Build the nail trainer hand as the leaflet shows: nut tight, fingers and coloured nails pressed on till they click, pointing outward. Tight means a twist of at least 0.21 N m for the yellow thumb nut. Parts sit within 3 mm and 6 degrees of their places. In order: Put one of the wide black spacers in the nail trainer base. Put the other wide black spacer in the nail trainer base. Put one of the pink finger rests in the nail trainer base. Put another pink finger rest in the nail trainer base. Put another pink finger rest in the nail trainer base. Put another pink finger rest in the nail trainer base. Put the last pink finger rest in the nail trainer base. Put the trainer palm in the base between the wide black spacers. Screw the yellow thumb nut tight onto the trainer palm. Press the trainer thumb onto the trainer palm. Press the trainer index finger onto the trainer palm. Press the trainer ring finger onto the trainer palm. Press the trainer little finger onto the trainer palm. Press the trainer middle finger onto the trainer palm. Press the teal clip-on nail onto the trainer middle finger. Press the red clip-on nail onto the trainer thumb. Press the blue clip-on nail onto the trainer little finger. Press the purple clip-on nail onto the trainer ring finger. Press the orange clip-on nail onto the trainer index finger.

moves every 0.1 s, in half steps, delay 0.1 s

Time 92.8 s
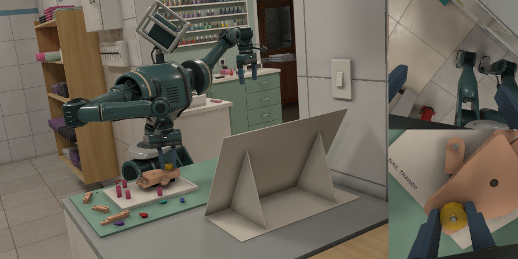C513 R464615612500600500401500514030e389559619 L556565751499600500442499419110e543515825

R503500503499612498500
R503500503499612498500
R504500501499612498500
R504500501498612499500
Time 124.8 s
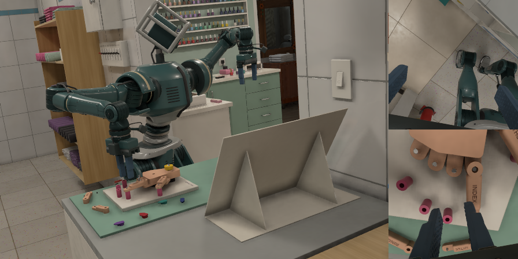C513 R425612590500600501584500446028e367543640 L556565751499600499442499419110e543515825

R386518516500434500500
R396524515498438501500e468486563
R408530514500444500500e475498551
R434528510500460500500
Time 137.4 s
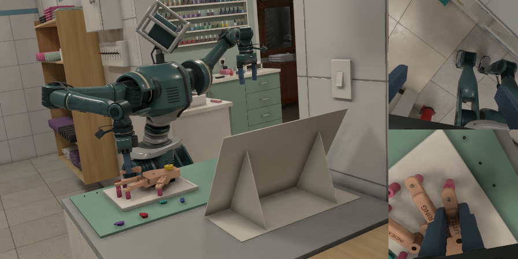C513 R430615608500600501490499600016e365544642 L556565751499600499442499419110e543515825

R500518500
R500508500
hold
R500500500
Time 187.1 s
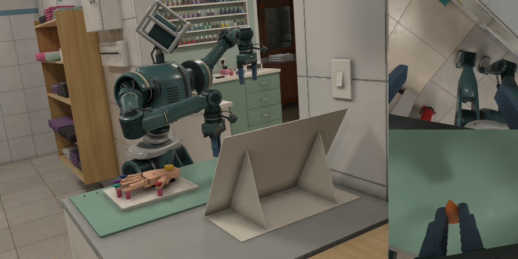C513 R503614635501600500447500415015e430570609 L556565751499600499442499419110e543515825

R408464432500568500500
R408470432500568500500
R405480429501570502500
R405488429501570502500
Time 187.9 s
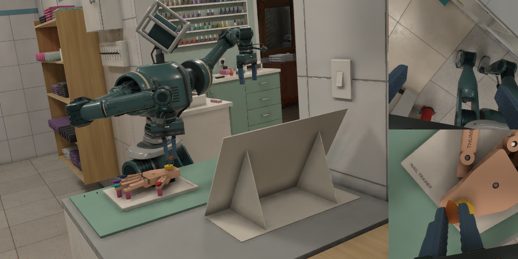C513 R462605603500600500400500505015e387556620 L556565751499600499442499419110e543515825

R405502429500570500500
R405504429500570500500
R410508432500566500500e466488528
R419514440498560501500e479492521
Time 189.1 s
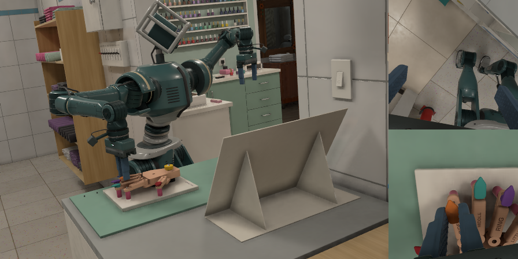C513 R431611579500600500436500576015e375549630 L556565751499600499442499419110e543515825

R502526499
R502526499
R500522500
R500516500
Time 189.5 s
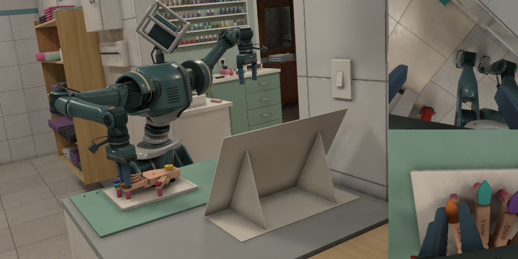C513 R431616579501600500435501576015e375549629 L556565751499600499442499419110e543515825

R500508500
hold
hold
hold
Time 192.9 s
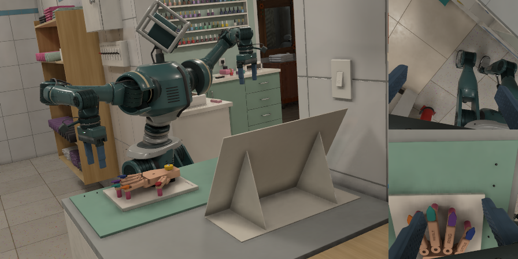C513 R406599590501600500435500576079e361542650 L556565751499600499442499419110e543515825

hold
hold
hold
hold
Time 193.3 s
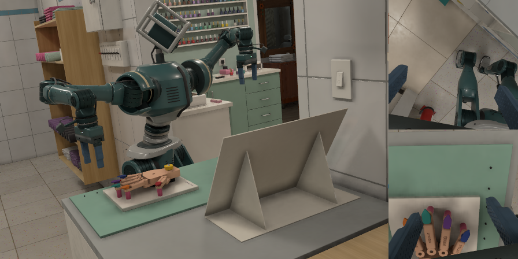C513 R405599590500600500435500576080e360541651 L556565751499600499442499419110e543515825

hold
hold
hold
hold
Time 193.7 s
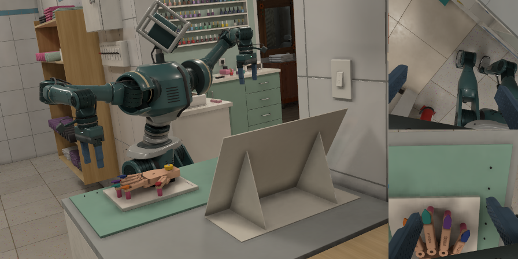C513 R405599590500600500435500576080e360541651 L556565751499600499442499419110e543515825

hold
hold
hold
hold
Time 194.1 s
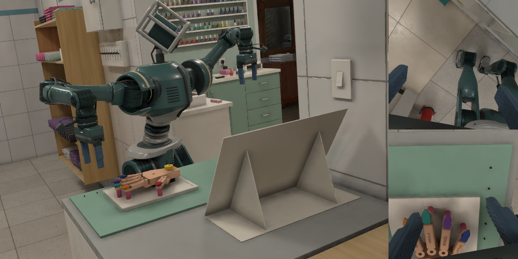C513 R405599590500600500435500576080e360541651 L556565751499600499442499419110e543515825

done
